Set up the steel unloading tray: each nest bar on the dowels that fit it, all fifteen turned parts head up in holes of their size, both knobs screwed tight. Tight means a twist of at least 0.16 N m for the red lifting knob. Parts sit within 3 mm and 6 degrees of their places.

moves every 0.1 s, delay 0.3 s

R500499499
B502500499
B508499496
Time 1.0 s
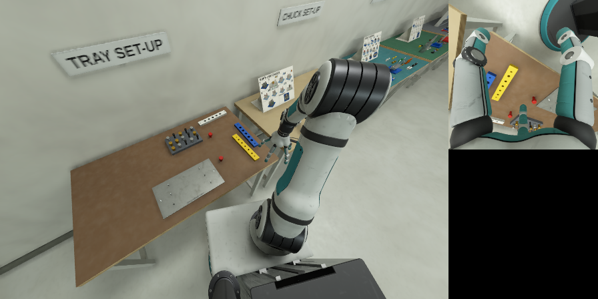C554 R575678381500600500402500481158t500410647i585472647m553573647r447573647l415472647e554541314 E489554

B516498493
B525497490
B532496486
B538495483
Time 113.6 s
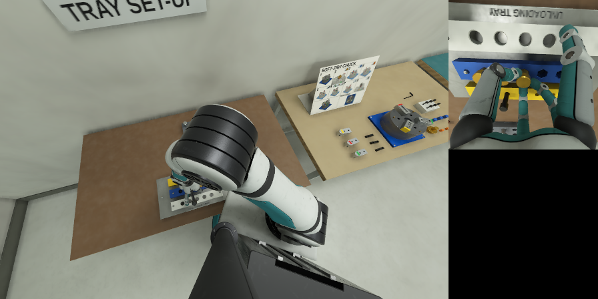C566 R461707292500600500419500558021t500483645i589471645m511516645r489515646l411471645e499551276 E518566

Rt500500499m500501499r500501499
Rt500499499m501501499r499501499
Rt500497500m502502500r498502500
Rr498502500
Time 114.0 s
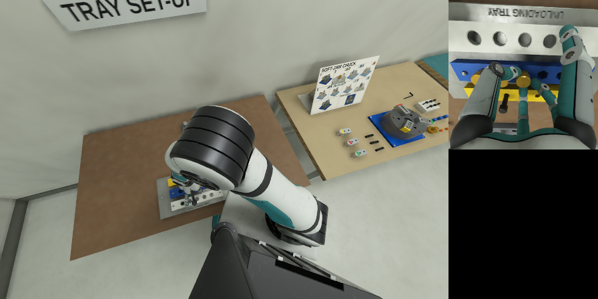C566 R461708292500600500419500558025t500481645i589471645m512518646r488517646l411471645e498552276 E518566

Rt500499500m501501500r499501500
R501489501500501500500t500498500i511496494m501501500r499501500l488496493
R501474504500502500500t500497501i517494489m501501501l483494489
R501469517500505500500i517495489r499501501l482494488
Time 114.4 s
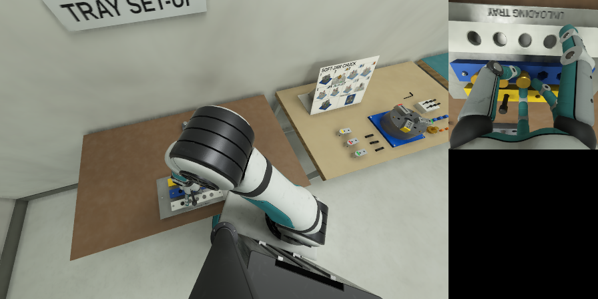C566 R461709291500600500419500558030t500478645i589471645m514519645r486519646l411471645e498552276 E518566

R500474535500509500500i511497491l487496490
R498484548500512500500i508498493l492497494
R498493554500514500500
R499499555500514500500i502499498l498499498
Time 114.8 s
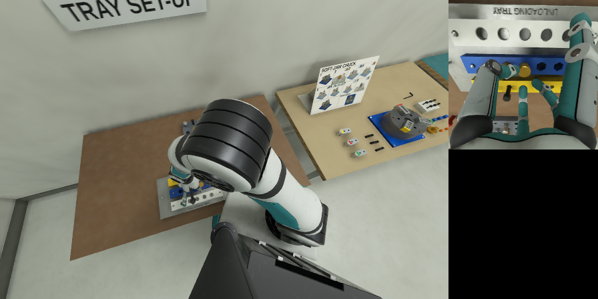C566 R461699297500600500422500563034t500475646i607465635m515520646r485520646l394465635e506546277 E518566

R499499555500513500500l499500499
R499499555501513500500
R499499555501513500500
R499499554501513500500
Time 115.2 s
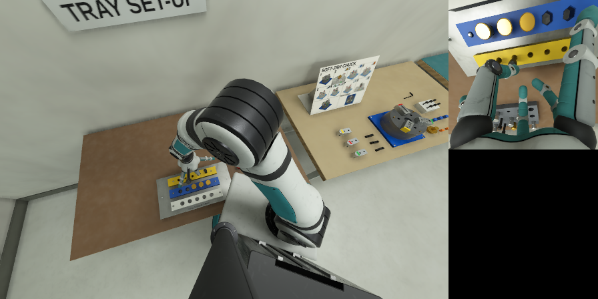C566 R460696317500600499435500576034t500475646i608465634m515520646r485520647l388463630e507549285 E518566

R498499554501514500500
R498500554501514500500
R499500554501513500500
R499503548501511500500
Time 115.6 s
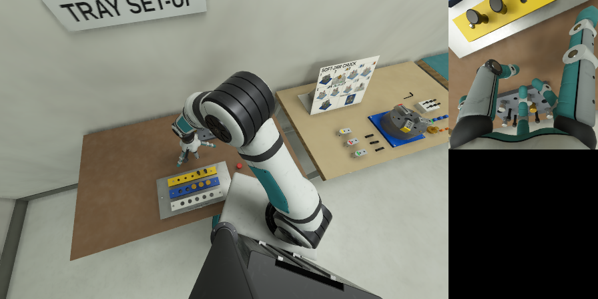C566 R459696344500600499453500588034t500475646i607465634m515520646r485520647l388464629e508557299 E518566

R499508538501509500500
R500508523501506500500
hold
R500499500
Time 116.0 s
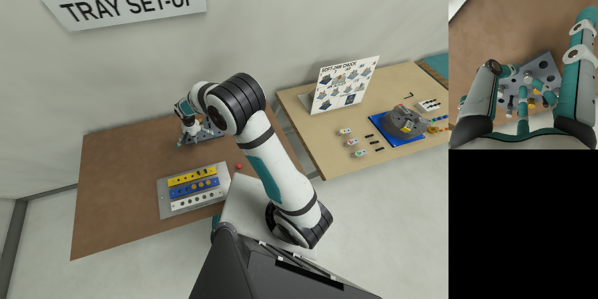C566 R458697366500600500470501595034t500475646i607465634m515520646r485520647l388464629e507568309 E518566

hold
hold
R500504498
R499512498
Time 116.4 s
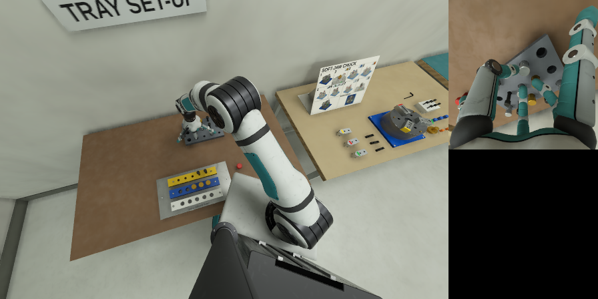C566 R458699370500600500474500597034t500475646i607465634m515520646r485520647l388464629e507569311 E518566

R499517498
R500517498i506498495
R500511499t500503500m498497500r503497500
R500505499t500504500m497496500r503496500
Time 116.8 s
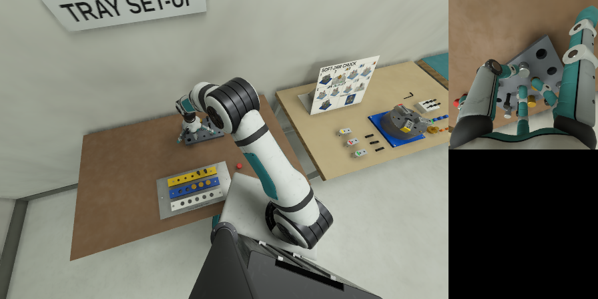C566 R457703370501600500474500597034t500475646i607465634m515520646r485520647l388464629e506572312 E518566

Rr503496500
R501500498t500504501m497496500r503495500
Rt500504501m497496500
R501500499t500500499m500499500r501499499
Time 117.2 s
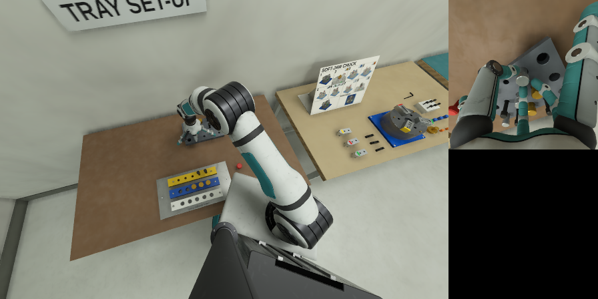C566 R457707370500600500474500596028t500478646i611464631m513518647r487518647l388464629e505575313 E518566

Rt500507495i499500500m496495496r505494495l503501503
R501499499t500512493i496501503m494492494r507490493l506502505
R501490498t500512493i494502505m494492494l506502505
R501477498t500514492i495502504m493490493r508489493l506502505
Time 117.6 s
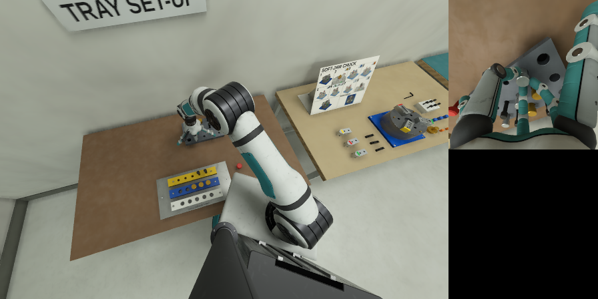C566 R457708370500600500474500596023t500480646i611464631m511515647r489516647l388464629e505575313 E518566

R503466491500496500500t500515491i497501502m492489493r509487492l506502505
R506460479500491500500i498501501l506502505
R511463465500487500500t500517489m491487491r510486490l506502504
R514473455500486500500t500520487m489486489r512484488l506502504
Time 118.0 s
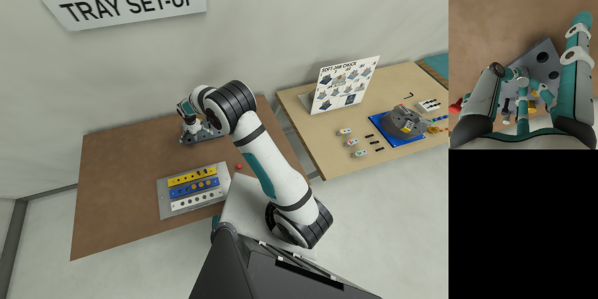C566 R457704370500600500474500596019t500482645i602467638m510514645r489515646l394466635e506572311 E518566

R516484449499485500500i503499498m489485489r512483488
R517491446499485500500r512483487l505502503
R517495446499485500500
R517498446500485500500
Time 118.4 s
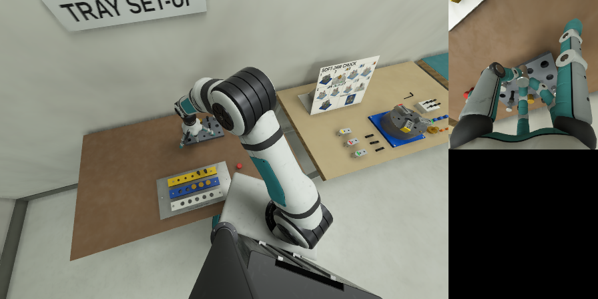C566 R462689354500600501455499589019t500482645i596469643m510514645r490514646l402468641e513553298 E518566

R517499446500485499500l503501501
R517499446499485499500
R517499446499486500500l503501501
R518499446499486500500l503501501
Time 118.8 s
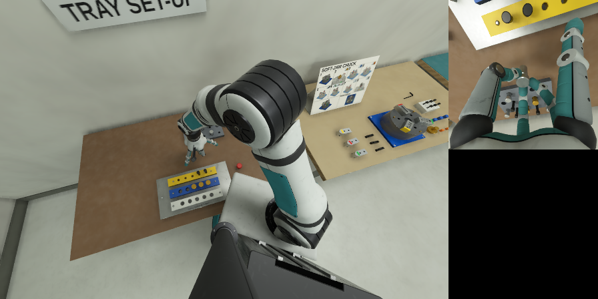C566 R468687334499600501438499579019t500482645i597469642m510514645r490514646l406470643e516545289 E518566

R518501446499485500500
R517504447500485500500
R516509448500485500500
R516515450499485500500
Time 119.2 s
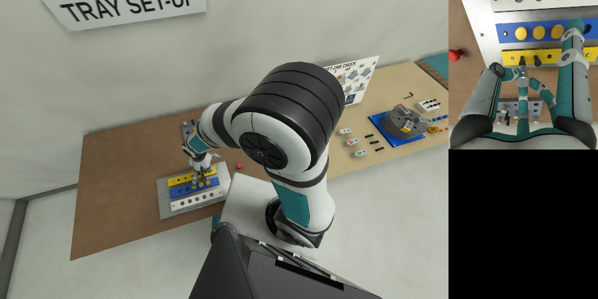C566 R475687310500600500422500563018t500482645i597469642m510514645r490514646l409471644e520539278 E518566

R513521461499488500500
R508526476499491500500
R504521489499494500500
R502509497
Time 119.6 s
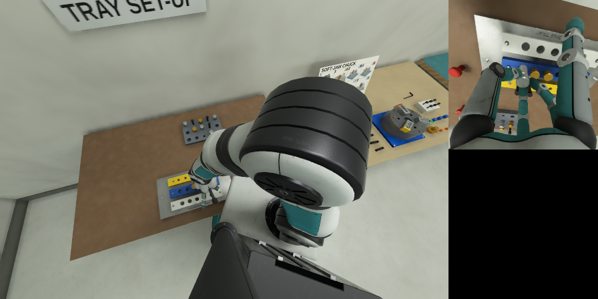C566 R482692288500600501410500544018t500482645i597469642m510514645r490514646l411471645e520536270 E518566

hold
hold
R501499500
R501501500
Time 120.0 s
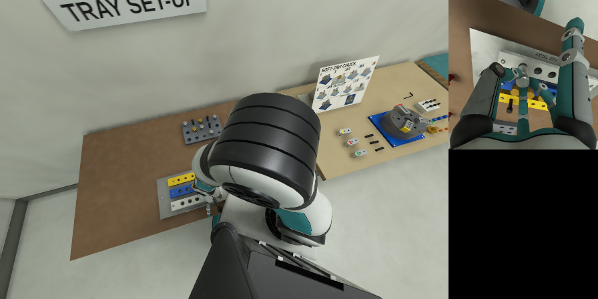C566 R484700281500600500406500535018t500482645i597469642m510514645r490514646l411471645e513540270 E518566

R501503501m488485489
R501503501
R501503500
R501504500
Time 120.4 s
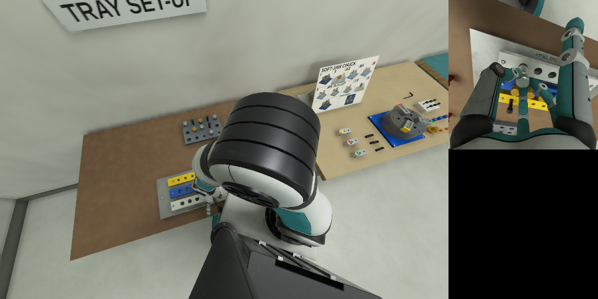C566 R484700281500600500406500535018t500482645i597469642m510514645r490514646l411471645e512540270 E518566

R501504500
R501504500
R501504500
R501504500
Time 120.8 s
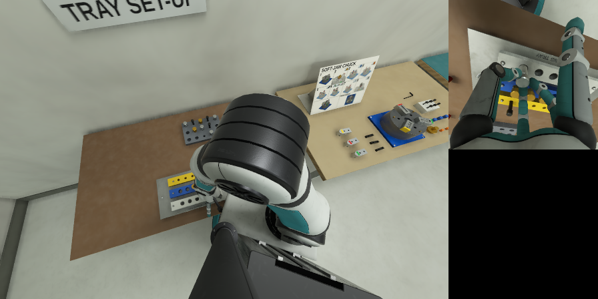C566 R484703282500600500406500535018t500482645i597468642m510514645r489514646l411471645e510542271 E518566

R501504500
R501504500
R501504500t500519488m489486489r512484488
R501503500t500509495i501500499m494493495r506492495
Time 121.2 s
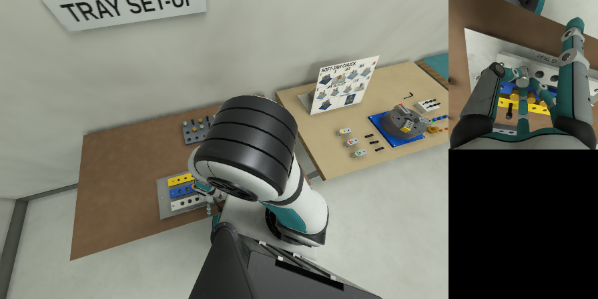C566 R484705282500600500406500535018t500482645i597468642m510514645r489514646l411471645e508543272 E518566

R501502500t500499500i501500500m500499500r500499500
Rm500501500r500501500
R501500499i501499499m500501500r500501500
Rt500500499m500501499r500501499
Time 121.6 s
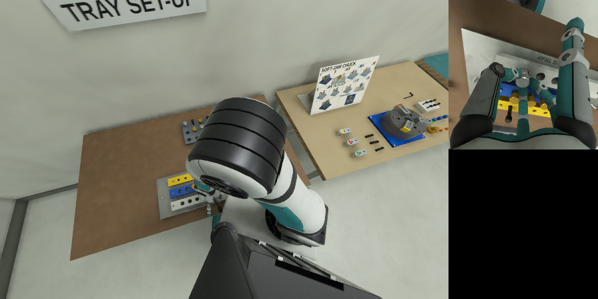C566 R484707282500600500406500535019t500482645i597469642m510514645r489514646l411471645e506545273 E518566

R501500500t500499500i501500500m501501500r499501500l498499499
Rt500497500m502503500r498503500
Rt500497500i501500500m503503500r498503500
Rt500498500i501499499m502502500l498500499
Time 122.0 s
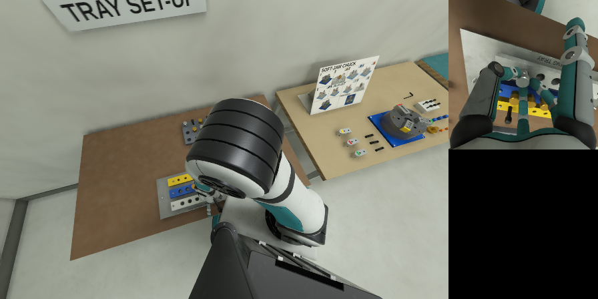C566 R484707281500600500406500535023t500480645i597468642m511515645r488516646l411471645e506545273 E518566

R501490501t500499501i507498495m502502501r498502500l489497494
R501476503500501500500t500498501i511496491m501502501l484495490
R501471516500503500500i511496491m501502501r499502501
R500475534500507500500l490496492
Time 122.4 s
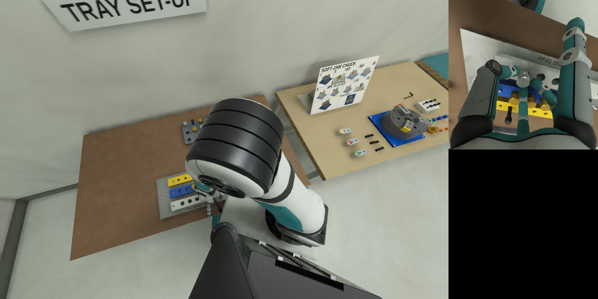C566 R484707282500600500406500535030t500477645i598468641m513518645r486519646l408471644e507544272 E518566

R497483547500509500500i505498495l493497494
R497490551500509500500i503499497m501501500l495498496
R498495552500509499500t500499501l496499497
R498497552501510499500
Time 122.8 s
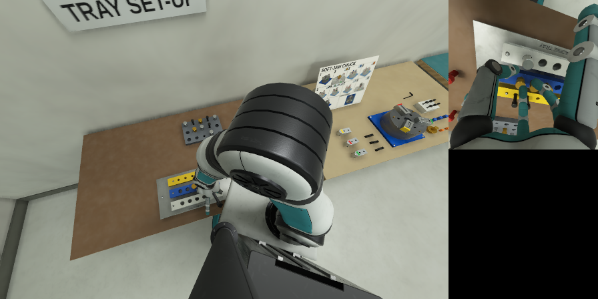C566 R484697289500600500408500540034t500475646i609464632m514520646r485520647l393466634e516539273 E518566

R498498552501510500500i501500499
R498499552501509500500
R498500552501509500500
R497499551501509500500
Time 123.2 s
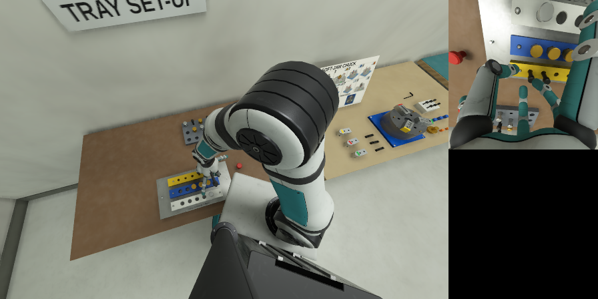C566 R482694311500600499415501553035t500474647i612463630m515521646r485521647l387463629e519541282 E518566

R497499551501509500500
R498499551501510500500
R498499551501510500500
R497499551501509500500
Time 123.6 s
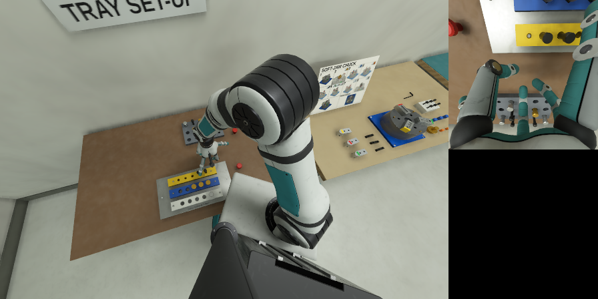C566 R481694334500600499423500564035t500474647i612463629m515521646r485521647l387464629e519546293 E518566

R497499551500509500500
R497500551500509500500
R498500551501509500500
R498501551501509500500
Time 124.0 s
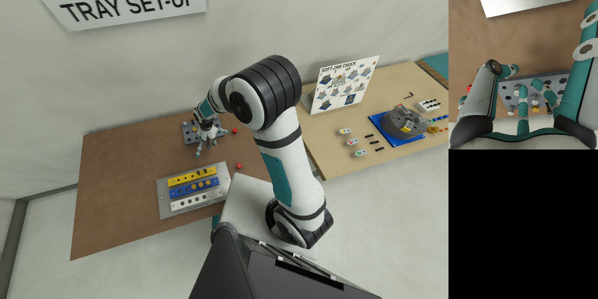C566 R480694357500600500433500574035t500474647i613463629m515521646r485521647l387464629e518553303 E518566

R498503545501508500500
R498507535501507500500
R499506521
hold
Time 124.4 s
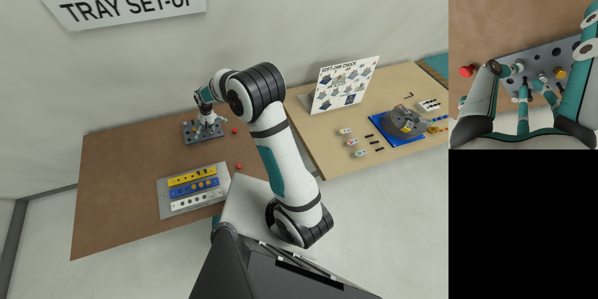C566 R478694380500600499444501583035t500474647i613463629m515521646r485521647l387464629e518564314 E518566

R501499500
hold
hold
hold
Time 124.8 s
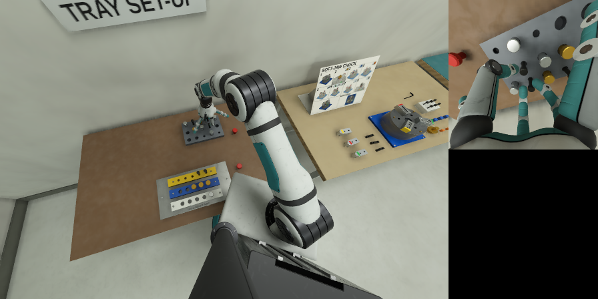C566 R478697390501600499449501586035t500474647i613463629m515521646r485521647l387464629e518572319 E518566

R500499498
hold
R500498498
hold
hold
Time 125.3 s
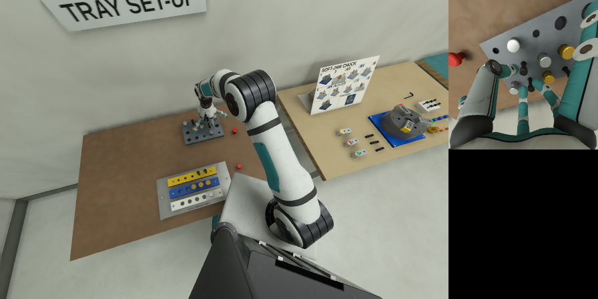C566 R478697390500600500449500586035t500474647i613463629m515521646r485521647l387464629e517572319 E518566

R501501499t500501500r500499500
R501513498t500504500m498497501r502497500
R501524498t500505498i500500501m498498499r502497498l501500501
R500519499t500512494i497501503m494491495r507491495l503501503
R500507499t500503500i500500501m499498500r502498500l500500499
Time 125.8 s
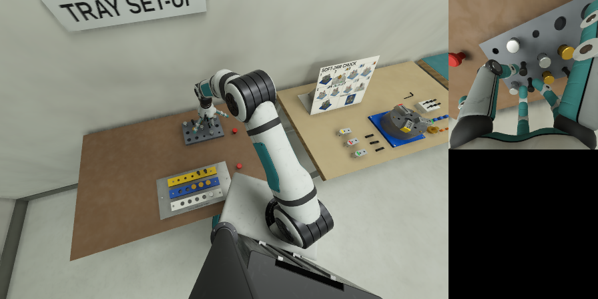C566 R478699390500600500449500586034t500476647i613463629m515520647r485520647l387464629e517573320 E518566

Rt500501502m498497502r502497502l499500499
R501499498t500499503m497497502r500500502
R501500499t500503501m497497501r502497501
Rt500505500m497496500r503496500
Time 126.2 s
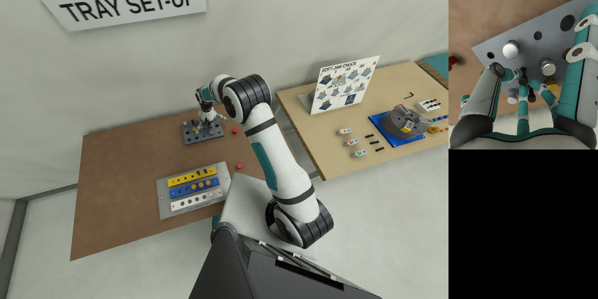C566 R478705390500600500449500586022t500482646i611464631m512516646r489515646l390464631e516576321 E518566

Rt500510495i498501502m495493496r506492496l499499499
R500496499t500517489i495502504m490487490r510487490l503501502
R500486499t500515490i494502505m491488491r508488491l506502505
R500474496t500512493i494502505m493490493r507490493l506502505
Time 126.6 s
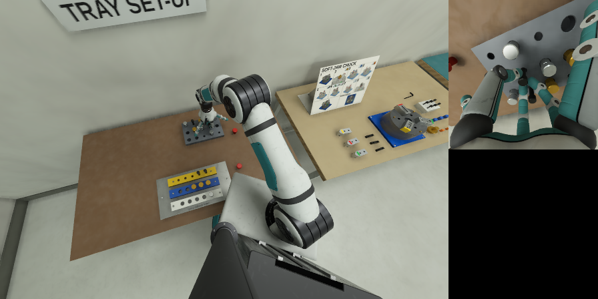C566 R478705390500600500449500586015t500485647i612463629m509513647r491513647l389464631e516577322 E518566

R497470480500497500500t500514491i494502505m492488492r509488492l506502505
R492471464500493500500t500516490i494502504m491487491r510487491l506502505
R488479453500491500500i494502504l506502504
R487488448500491500500i494502504
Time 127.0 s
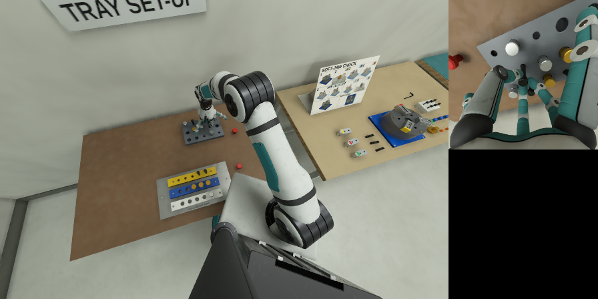C566 R477697386500600500448500585012t500486646i605466636m508512646r491512646l395466636e517570317 E518566

R487494446500491500500i493502504
R487496446500491500500i493502504l504501502
R487498446499491500500i494502504r509488491l505502503
R487498446499491500500t500515490i495502503l505502503
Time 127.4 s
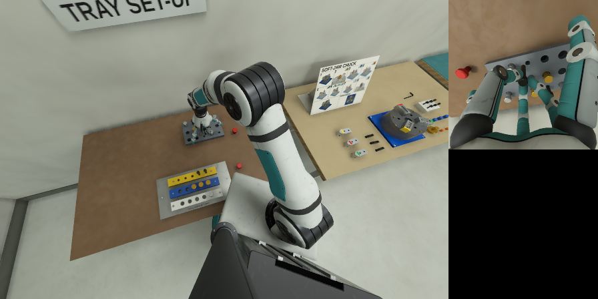C566 R472691368500600501438500578012t500486645i599468640m508511646r492512646l401468640e516560309 E518566

R487498446499490500500i496501502l505501502
R487499446500490500500
R488500446500491500500t500516490m490487490r510487490l503501501
R488501446499491500500t500517490l502501501
